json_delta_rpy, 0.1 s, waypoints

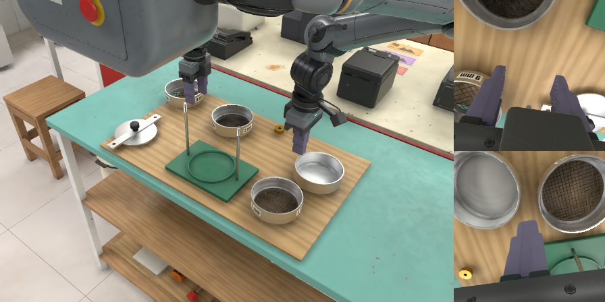R 306 -211 153, 0 0 -100, -100 -1 0, 0. L 373 177 121, 0 0 -100, -100 -10 0, 54. Base. Camera -421 -533 791, 61 46 -64, 61 -80 1

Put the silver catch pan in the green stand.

{"right": {"position": {"x": 1.2, "y": -4.9, "z": -3.0}, "rotation": {"roll": 0.1, "pitch": 0.1, "yaw": 0.6}, "grip": 0.11}, "left": {"position": {"x": -0.3, "y": 0.5, "z": 0.0}, "rotation": {"roll": 0.0, "pitch": 0.0, "yaw": 0.2}}, "base": {"forward": 0.0, "left": 0.3, "turn_left": 0.0}}
